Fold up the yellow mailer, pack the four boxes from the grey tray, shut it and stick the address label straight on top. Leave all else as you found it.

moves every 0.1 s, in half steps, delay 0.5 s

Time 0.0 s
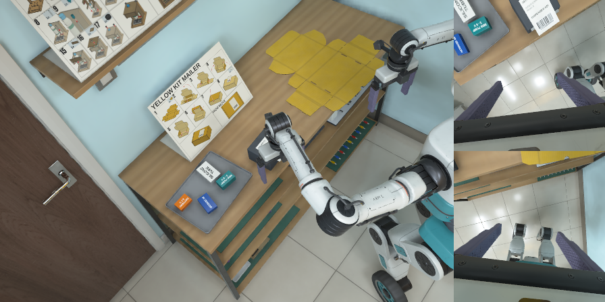C556 R597790480500600500589500545128e668734500 L501800423500600500589500545128e533743356

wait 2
L500504502502496498500
L502508504506488496500
L502512508510482494500
L504514512514476490500
L504520518516468486500
L504522524518462482500
L508524530522456478500
L510524538524452474500e496540482
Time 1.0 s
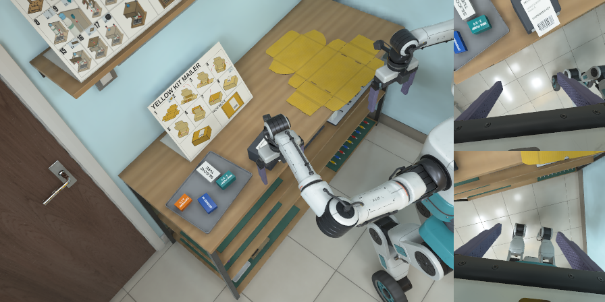C556 R597790480500600500589500545128e668734501 L501801424502600503586497550128e533744355

L512522548522450470500e492546488
L512520556522448464500e490546494
L517518564520446460500e488546500
L519512572520448456500e488550502
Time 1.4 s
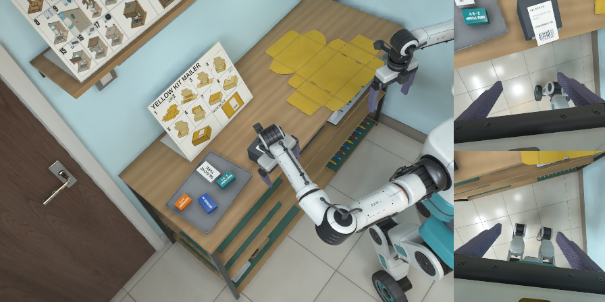C556 R597790480500600500589500545128e668734501 L502806428511598517570480569128e532749352

L521508578518448452500e484546512
L521500582514450448500e486538514
L521496582510454448500e482534522
L523490584508458448500e482532526
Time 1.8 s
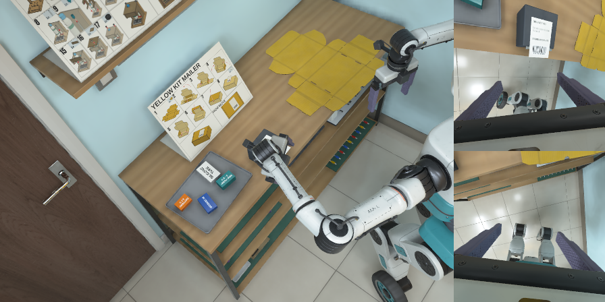C556 R597790480500600500589500545128e668734501 L505810439523589540531454583128e531758349

L523484584506460446500e482526528
L521482580502462448500
L519480574500466450500
L519478568498472454500e486512532
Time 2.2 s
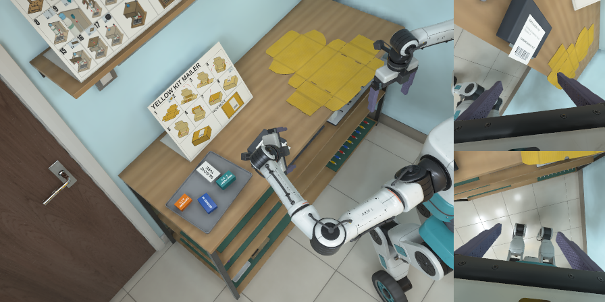C556 R597790480500600500589500545128e668734500 L509812456534572561479443579128e527768351

L517478562496474458500e486510530
Re500498500 L514480556496478462500e490496528
L510482548496480466500e492492524
Re500498498 L508478546496480468500e492488524
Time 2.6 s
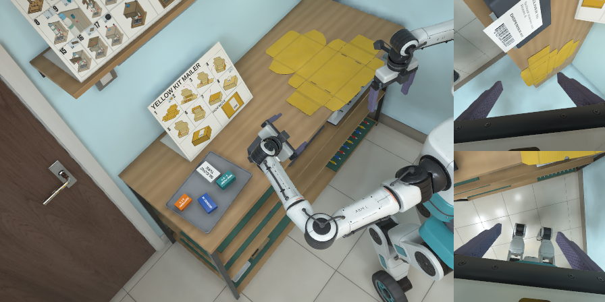C556 R597790480500600500589500545128e668734500 L514808474539556573437458566128e524774358

L506484536496486476500e494492518
Re500500498 L504490522498490482500e496494512
L502494514498492488500
L502494508498496494500
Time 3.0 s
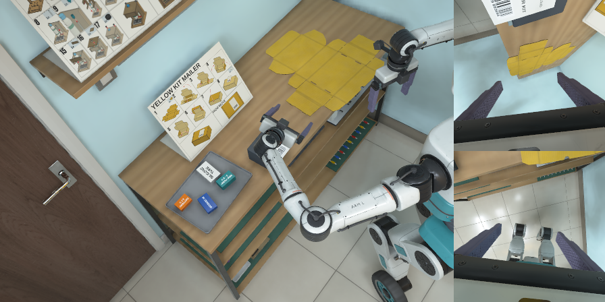C556 R597790480500600500589500545128e668734501 L517804486541546579418481554128e521776364

hold
hold
hold
hold
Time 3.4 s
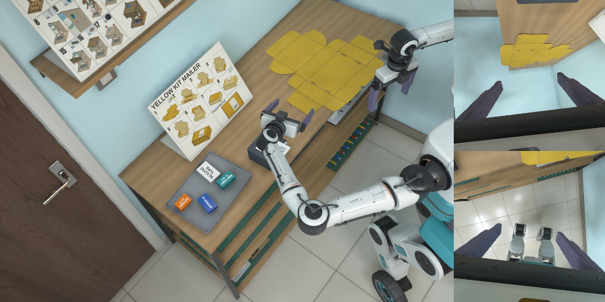C556 R597790480500600500589500545128e668733500 L518801493540541582411498545128e520774369

R500502496498502500500
R498504490496506500500
R496506484492510500500
R496506476488514502500
R494508470486518502500e502502502
R494508464482522500500e502500500
